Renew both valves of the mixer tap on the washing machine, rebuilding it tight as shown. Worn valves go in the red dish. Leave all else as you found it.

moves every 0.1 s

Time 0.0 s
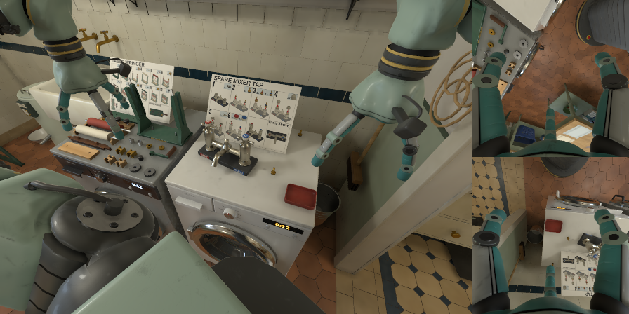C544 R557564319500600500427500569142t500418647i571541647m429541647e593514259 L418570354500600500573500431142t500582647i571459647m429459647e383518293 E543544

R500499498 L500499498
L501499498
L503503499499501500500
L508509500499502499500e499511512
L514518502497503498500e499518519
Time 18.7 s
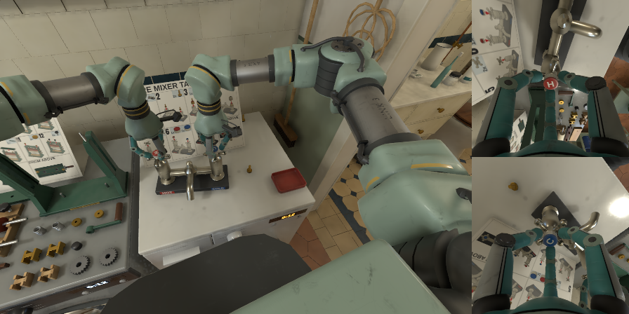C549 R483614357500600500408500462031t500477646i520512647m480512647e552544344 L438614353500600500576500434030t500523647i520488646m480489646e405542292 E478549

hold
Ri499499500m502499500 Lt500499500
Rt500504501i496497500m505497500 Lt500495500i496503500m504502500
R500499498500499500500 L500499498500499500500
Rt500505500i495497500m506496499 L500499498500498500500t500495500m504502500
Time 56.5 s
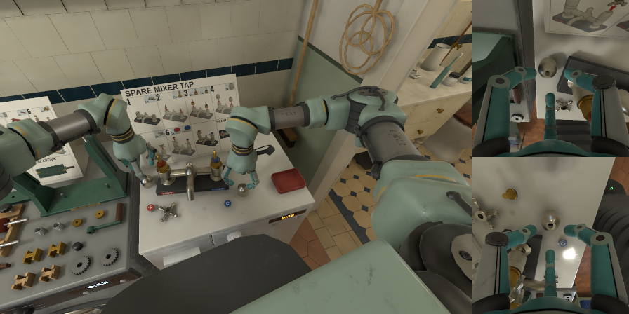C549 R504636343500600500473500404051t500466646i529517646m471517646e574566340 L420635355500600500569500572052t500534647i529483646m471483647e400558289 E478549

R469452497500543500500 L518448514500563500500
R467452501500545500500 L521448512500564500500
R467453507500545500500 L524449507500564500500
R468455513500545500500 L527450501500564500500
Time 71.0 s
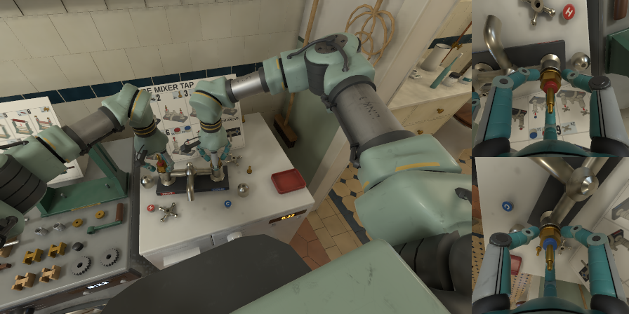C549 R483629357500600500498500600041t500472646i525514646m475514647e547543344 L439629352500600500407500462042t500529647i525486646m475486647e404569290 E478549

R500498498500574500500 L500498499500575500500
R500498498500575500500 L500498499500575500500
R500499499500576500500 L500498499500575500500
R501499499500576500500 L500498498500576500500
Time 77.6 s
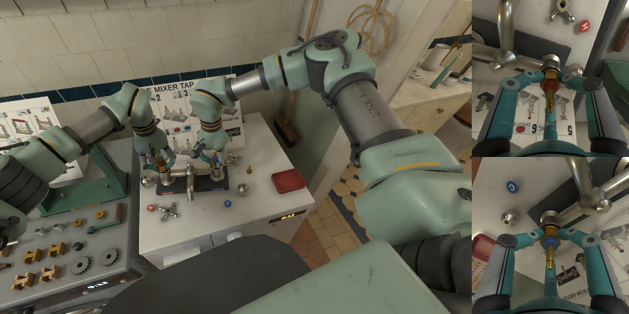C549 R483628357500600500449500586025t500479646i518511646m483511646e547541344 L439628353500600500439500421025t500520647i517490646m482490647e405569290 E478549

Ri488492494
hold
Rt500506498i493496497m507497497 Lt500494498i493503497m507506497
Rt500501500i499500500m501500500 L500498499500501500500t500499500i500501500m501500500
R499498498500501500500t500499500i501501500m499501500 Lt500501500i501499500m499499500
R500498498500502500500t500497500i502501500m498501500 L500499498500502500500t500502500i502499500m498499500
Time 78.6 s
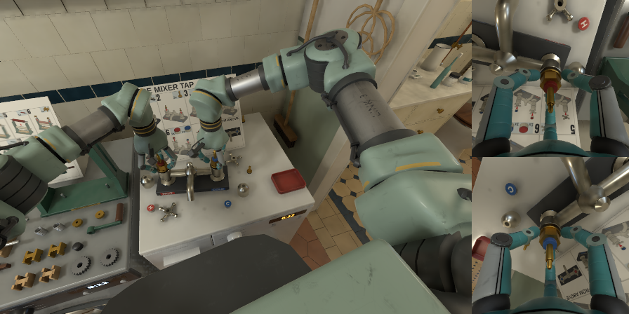C549 R483628357500600500456500590040t500472647i524514646m476514647e547541343 L439628353500600500432500427041t500529647i524486646m475486647e405569290 E478549

R500499498500559500500t500499500 L500498498500557500500
R501499498500571500500 L500498499500570500500e502490503
R501499499501576500500 L500499499500574500500
R500498499501577500500 L500499499500576500500
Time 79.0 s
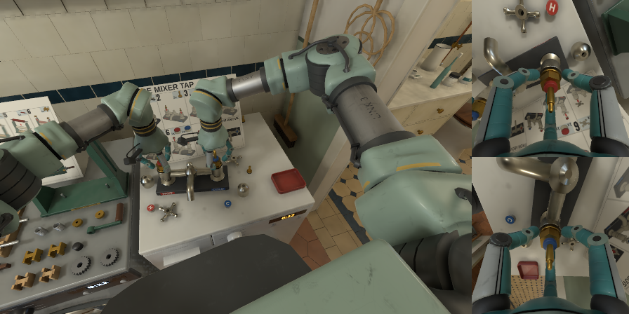C549 R483628357500600500530500595042t500471647i525514646m475515647e548543344 L438628353500600500400500492042t500530647i525486647m475486647e404566291 E478549

R500499498500578500500 L500499498500576500500
R500499498500578500500 L500499498500576500500
R500499498500578500500 L500498498500576500500
R500498499501577500500 L500498498500576500500
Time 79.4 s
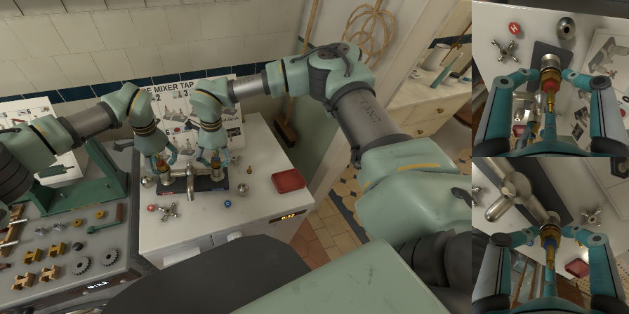C549 R483628357500600500587500548042t500471647i525514646m475515647e549547344 L438628353500600500421500561042t500530647i525486647m475486647e404561291 E478549

R500498499500577500500 L500498499500576500500
R500498499500577500500e502518501 L500499498500576500500
R500499499500578500500 L500499499500576500500
R501499498500578500500 L500499498500576500500
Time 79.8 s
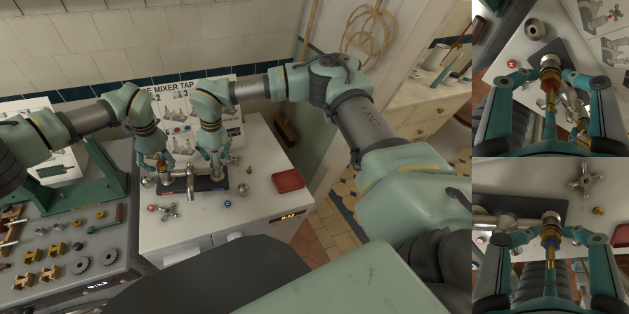C549 R483628357500600500590500456042t500471647i525514646m475515647e550551344 L438629353500600500504500600042t500530647i525486647m475486647e404557292 E478549

R501499498500578500500 L500498498500576500500
R500498498500577500500 L500498498500576500500
R500499498500577500500 L500498498500576500500
R500499499500577499500 L500498499500576500500
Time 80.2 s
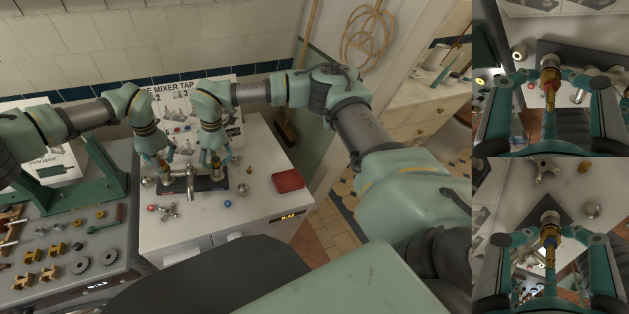C549 R483628357500600500535500406042t500471647i525514646m475515647e552556344 L438628353500600500570500571042t500530647i525486647m475486647e405553292 E478549

R500499499500578499500 L500499499500576500500
R500499499500578500500 L500499499500576500500e504498503
R499499498500565500500 L500499498500563500500
R500499498500541500500 L500498498500541500500
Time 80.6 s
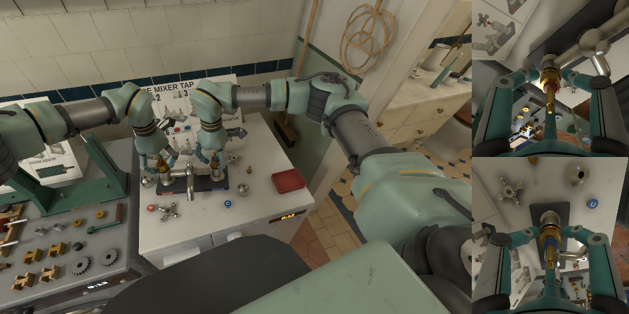C549 R483628357500600500447500415042t500471647i525514646m475515647e552561344 L439628353500600500599500490042t500530647i525486647m475486647e405551292 E478549

R500498498500519500500
hold
hold
R500499499
Rt500504500i497498500m504497500 Lt500495500i497502500m504502500
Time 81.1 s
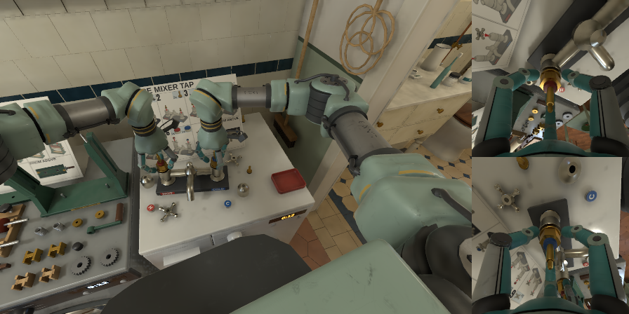C549 R483628357500600500439500421042t500471647i525514646m475515647e552562344 L438628353500600500598500480042t500530647i525486647m475486647e405551292 E478549

Rt500505500i496498500m505497500 L500499498500499500500t500494500i496502500m505503500
R500499499500499500500t500505500m505497500 L500499498500498500500t500494500i496502500m505503500
R500498498500498500500t500505500i496498500m505497500 Lt500494500i496502500m505503500
Rt500505500i496498500m505497500 L500499498500498500500t500494500i496502500m505503500
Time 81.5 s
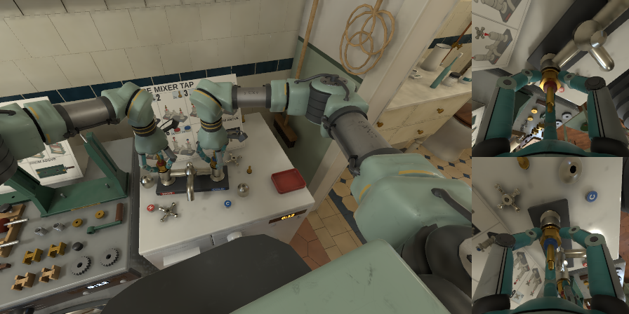C549 R483628357500600500440499420032t500476647i521513646m480512647e552562343 L438628353500600500598500481032t500523647i521488647m480488647e405551292 E478549

R499498498501497500500t500505500i496498500m505497500 L500499498500498500500t500494500i496503500m505503500
R500499498501494500500t500500499i496498500m501500499 L500499499500494500500t500498499i499500500m502501499
R500499499500476500500t500504498i497498498m506497497 L500499499500476500500t500493496i492504496m509505495
R500499499500455500500t500510496i490494495m513493494 L499499499500455500500t500487494i485509492m516510491
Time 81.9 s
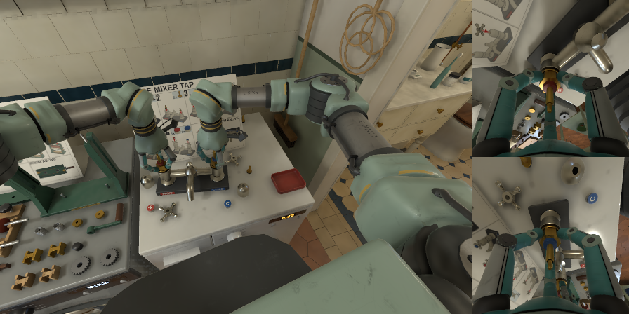C549 R483628357500600500446500416027t500478647i518511647m481510647e552562344 L438628353500600500599500489027t500521647i519489647m482489647e405551293 E478549

R500498499500438500500t500513495i488492494m517491492 L499498499500438500500t500483492i481511489m520513488
R499498499500430500500 L499498499500430500500
R500498498500428500500 L499498498501428500500t500487494i484508492m516511491
R500498499500428500500 L499498498501427500500t500489495i487506494m513510493
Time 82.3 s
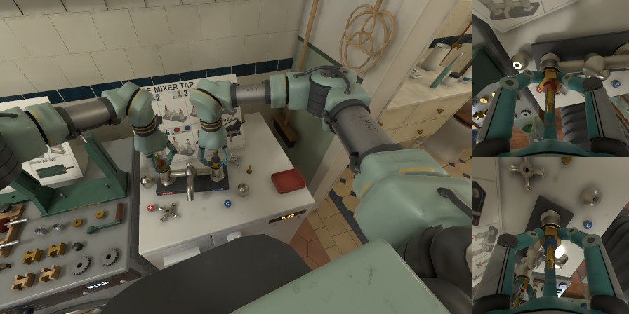C549 R483628357500600500515500401025t500480646i518511646m482510647e551557344 L438628353500600499583500556025t500520647i518490646m483489647e405553292 E478549

R500498498500428500500i488492494 L499498498501427500500t500487495i485508493m515511492
R500498499501428500500 L500498498500427500500t500486493i483509491m517512490
R500498499501428500500 L500498498500427500500e501514499
R500498499500428500500 L500498498500427500500t500485493m518512490
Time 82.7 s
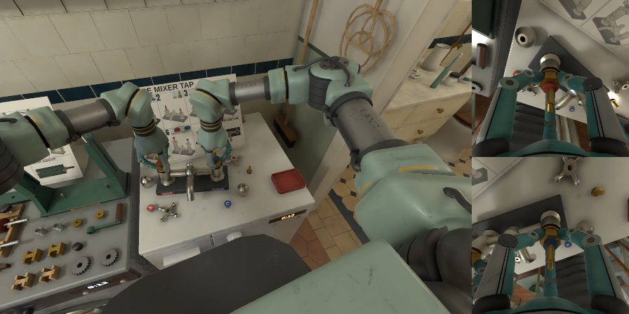C549 R483628357500600500575500434025t500480647i518511646m482510647e551552344 L438628353500600500526500596025t500520647i518490646m483490647e404556292 E478549

R500498499500428500500 L500498498500427500500t500484493i482509490m519513489
R500498499500427500500 L500498498500427500500
R500498499500427500500t500513495i487490493m517491491 L500497498500428500500m518513489
R500497499500427500500t500514494i485489492m519490490 L500497498500428500500t500486494i484508492m516511491
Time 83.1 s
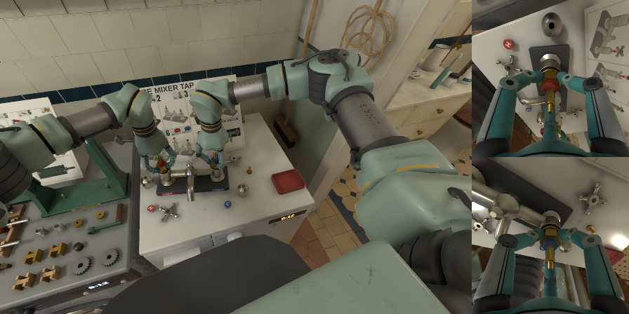C549 R483629357500600500598500518025t500480647i517511646m482510647e549549344 L438629353500600500440500580025t500520647i518490646m483490647e404561291 E478549

R500497499500428500500t500516493i484488490m521489488 L500497498500428500500t500488495i486507494m514510493
R500497499500428500500 L500496498500427500500t500486494i484508492m516511491
R500496499500428501500 L500496498500427500500i483508491m517512490
R500496499500427501500 L500496498500427500500t500485493i482509491
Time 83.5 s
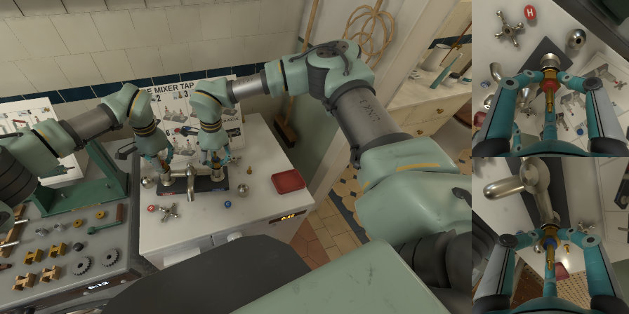C549 R483629357500600500556500583025t500480647i517510646m482510647e548545344 L438629352500600500401500512025t500520647i518490646m483490647e404564291 E478549

R500495499500427501500 L500496498500427500500t500484493i481509490m519513489
R500495498501431500500 L501495498500431500500
R500496498501450500500 L501497498500450500500i482510490
R500498498500472500500 L500498498500472500500
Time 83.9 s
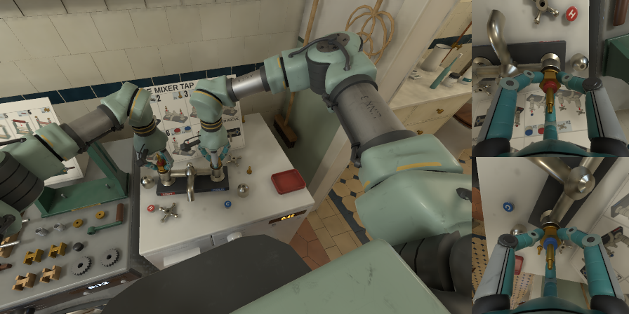C549 R483628357500600500484500599025t500480647i518510646m483510647e548542344 L439628353500600500419500441025t500520647i517489646m482490647e404567290 E478549

Ri482490490m519488489 L500499498500489500500
hold
R500498498
hold
R500495498 L500495498
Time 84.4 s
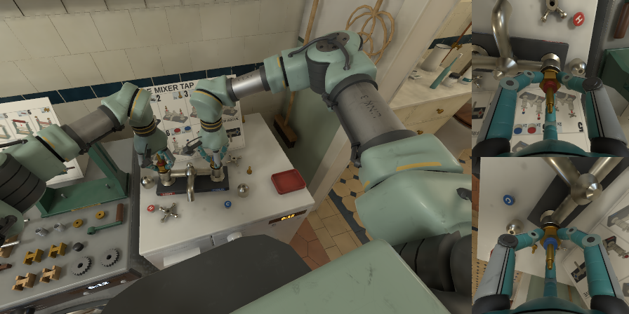C549 R483628357500600500475500597024t500480647i518510646m483510647e547542343 L439628352500600500425500433025t500520647i518489646m482490647e404568290 E478549

R500490498m518487489 L500490498
R500483498 L500483499
R500476498 L500476499
R499474493500504500500 L500470491500502500500
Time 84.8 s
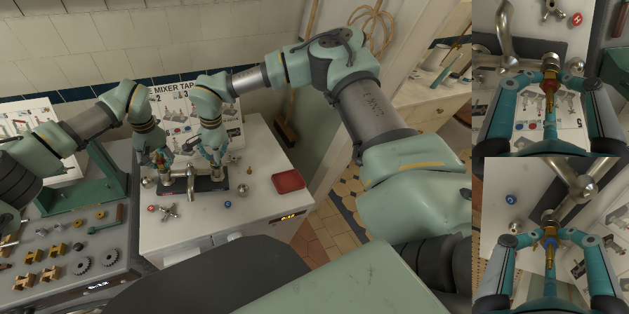C549 R483625357500600500475500597025t500480647i518510646m483510647e548540343 L439625352500600500425500434025t500520647i518489646m482490647e404566290 E478549

R498478484500513500500 L499467478500506500500e484485493
R497490472500522499500 L497469462500509500500e472488484
R495505464501529499500 L492475449500512500500e464493477
R494518459500532499500 L486482441500513500500
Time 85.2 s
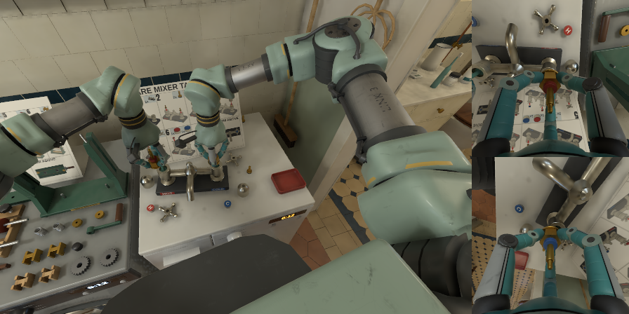C549 R482620350500600500493500600024t500480647i518510646m483510647e548536343 L438615344500600500420500440025t500520647i518489646m482490647e396561286 E478549

R493527458500533500500 L479488439500514500500
R494531459500534500500 L472494440500514500500
R495534461500534501500 L466498444499513500500
R496536464500534500500 L460503448499513500500
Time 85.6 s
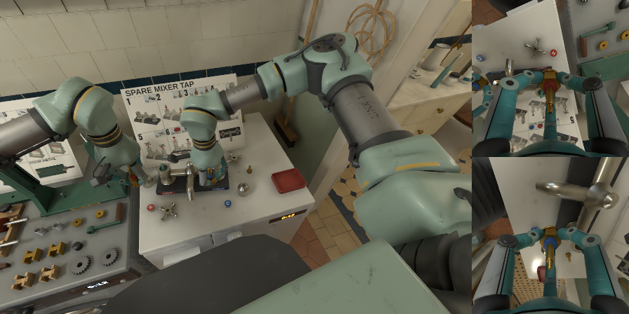C549 R480629338500600500530500595024t500480647i518510646m483510647e545544344 L430612325500600501412500453025t500520647i518489646m482490647e382560274 E478549

R496538466500534501500 L456507453499513500500i483511490
R496537471500532500500 L457512461499513500500
R497536477500530500500 L463518471499512500500
R499532485500523500500 L475517482499509500500
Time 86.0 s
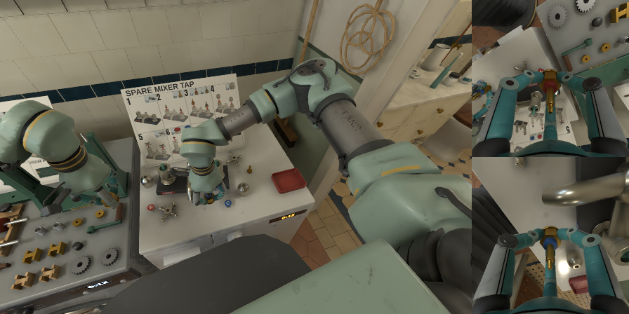C549 R479642329500600500562500579024t500480647i518510646m483510647e542555344 L416616312500600500406500466025t500520647i518489646m482490647e371561259 E478549

R501528492 L487511491
R501522497 L496504496
R502516499t500516492i482490490m518487489
R502510499
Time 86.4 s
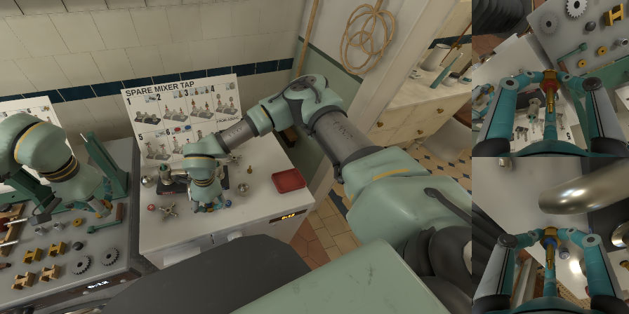C549 R479651327500600500571500571024t500480647i518510646m483510647e541563343 L413619310500600500405500470025t500520647i518489646m482490647e369562255 E478549

L501498499
hold
hold
hold
hold
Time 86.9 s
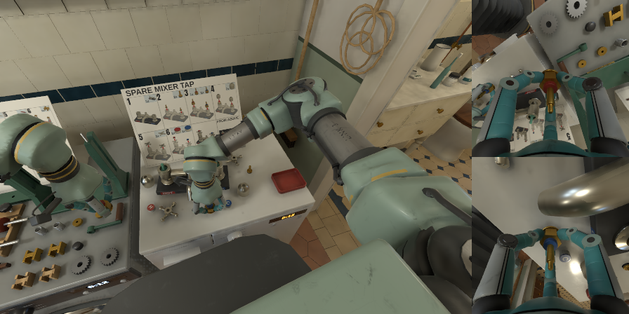C549 R479652327500600500571500571024t500480646i518510646m483510647e541564343 L413619310500600500405500470025t500520647i518489646m482490647e369562255 E478549

hold
L502497500
hold
Rm517486490
L502498500
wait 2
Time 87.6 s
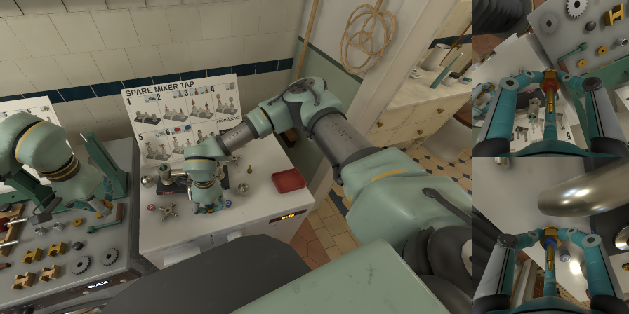C549 R479652327500600500571500571024t500480646i517511646m482510647e541564343 L413619310500600500405500470025t500520647i518489646m482490647e369562256 E478549

R501499499t500508497i491495496m509493496
R501499499500499500500t500501500i500500501m501500500
Rt500499500i501501500m499501500
R501499499500498500500t500497500i502501500m498501500
R501493499t500496499i503501499m497501499
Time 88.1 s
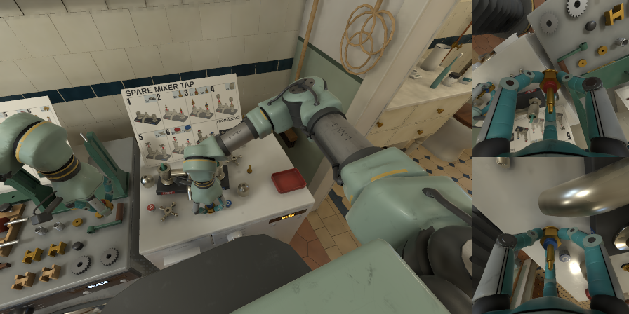C549 R479652327500600500570500571029t500478647i519512646m480511647e541563343 L413619310500600500405500470025t500520647i518489646m482490647e369562256 E478549

R501485499t500495500i505502500m495503500
R501474499t500496500m496503500
R501466499i502501501
R501457499
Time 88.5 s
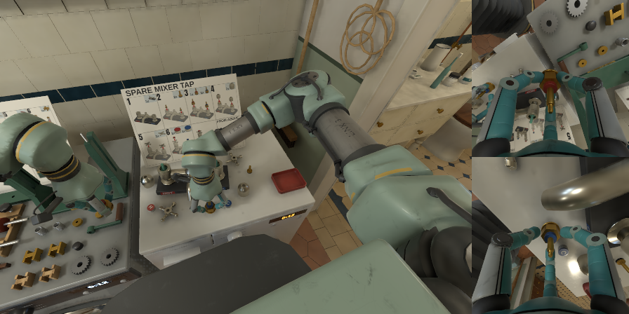C549 R479647327500600500569500572038t500473647i523514646m476513647e541559344 L413619310500600500405500470025t500520647i518489646m482490647e369562256 E478549

R499452500
R489451507
R478453515
R463459524500501500500
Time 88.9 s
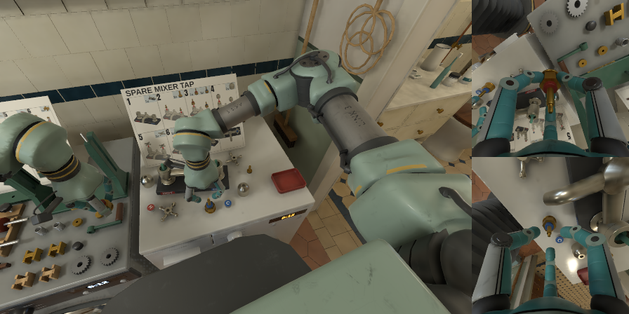C549 R476631329500600500569500572039t500473647i523514647m476514647e541549344 L413619310500600500405500470025t500520647i518489646m482490647e369562256 E478549

R452465530
R445472535
R442477537500501500500
R441482538
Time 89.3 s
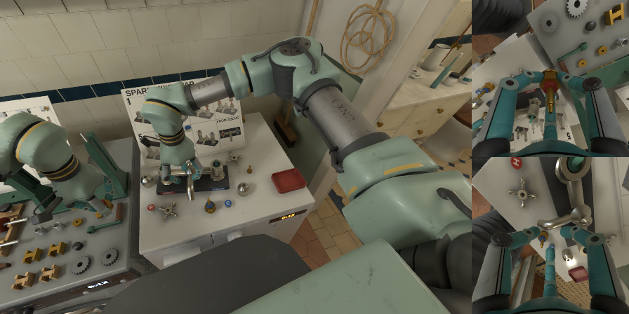C549 R460621339501600499570500571039t500473647i523514647m476514647e527543341 L413619310500600500405500470025t500520647i518489646m482490647e369562256 E478549

R442487537501501501500
R449496533501501501500
R459504527
R475506517
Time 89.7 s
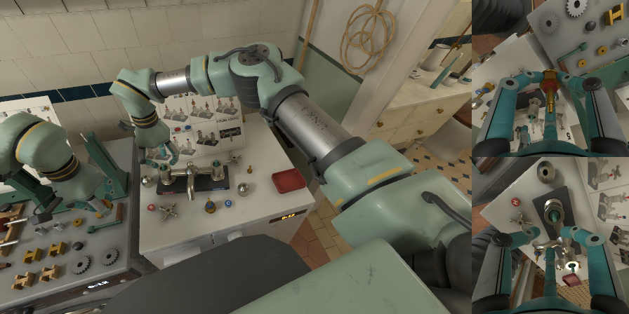C549 R444619350501600499571500571039t500473647i523514647m476514647e510545335 L413619310500600500405500470025t500520647i518489646m482490647e369562256 E478549

hold
hold
Li484512491
R502499499
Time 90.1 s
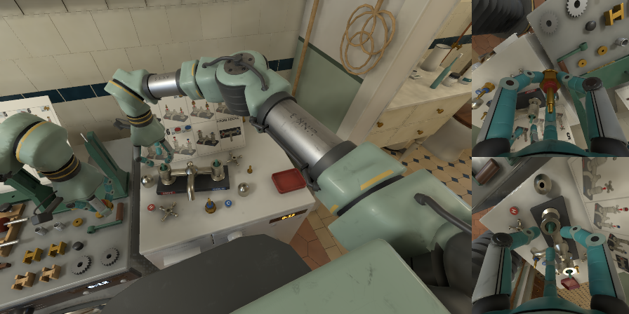C549 R439620353500600500571500571039t500473647i523514647m476514647e506547333 L413619310500600500405500470025t500520647i518490646m482490647e369562256 E478549

hold
hold
hold
hold
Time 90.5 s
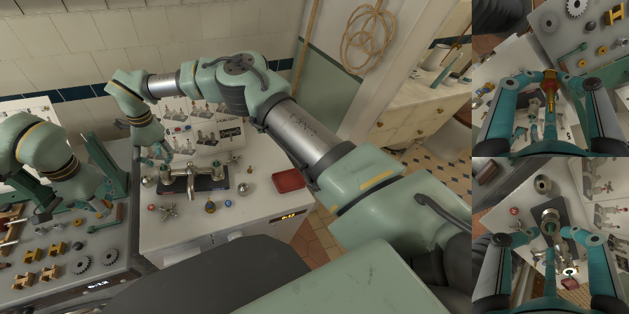C549 R439621353500600500571500571039t500473647i523514647m476514647e506547333 L413619310500600500405500470025t500520647i518490646m483490647e369562256 E478549

R503499499
R504498500
hold
hold
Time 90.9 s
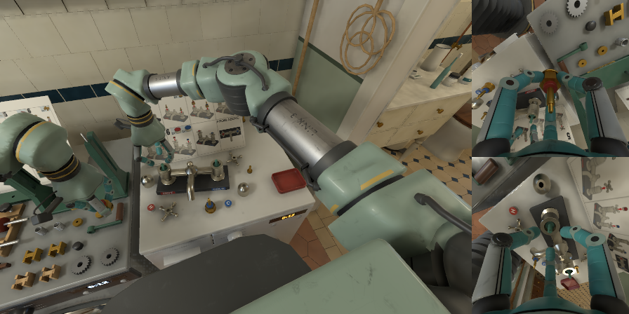C549 R439620353500600500571500571039t500473647i523514647m476514647e506547333 L413619310500600500405500470025t500520647i518490646m483490647e369562256 E478549

hold
hold
R502510498t500505500i495497500m506497500
R502521498
R502526498t500505500i495497500m506497500 Li483510490
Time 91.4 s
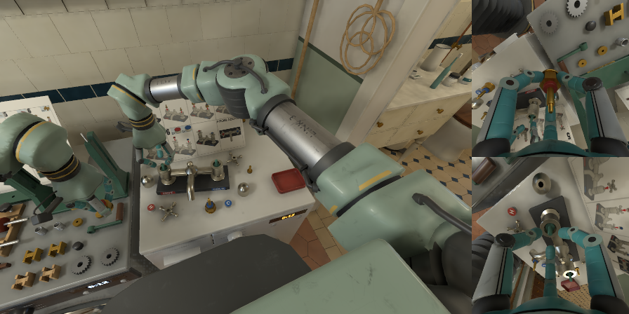C549 R439624353500600500571500570030t500477647i520511647m480512647e506548333 L413619310500600500405500470025t500520647i518490646m483490647e369562256 E478549

R502521499t500505500i495497499m506496499
R502511499t500505500i495497499m506496499
Rt500505500i495497500m505497500
Rt500505500i496498500m504497500
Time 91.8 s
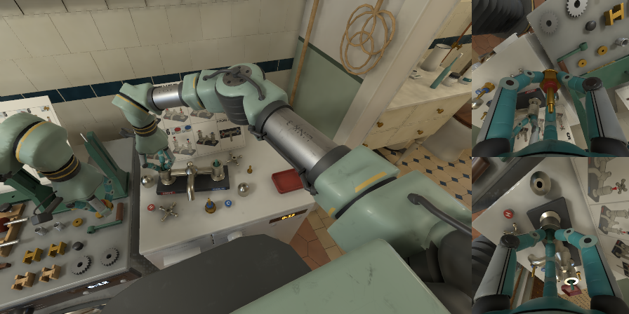C549 R439629353500600500571500570017t500483647i514508647m486508647e505552333 L413619310500600500405500470025t500520647i518490646m482490647e369562256 E478549

Rt500505500i496498500m504497500
Rt500505500i496497500m505497500
Rt500505500i496497500m505497500
Rt500505500i496497500m505497500
